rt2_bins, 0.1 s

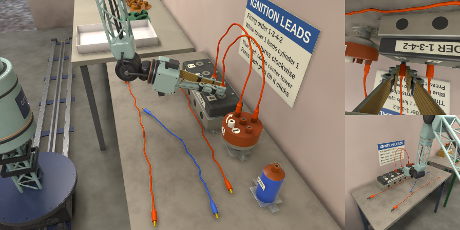R 922 -369 148, 93 -26 -27, 27 96 0, 19. Camera 539 -1132 712, 20 74 -64, 97 -26 0

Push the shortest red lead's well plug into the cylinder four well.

0 128 128 124 128 128 128 254
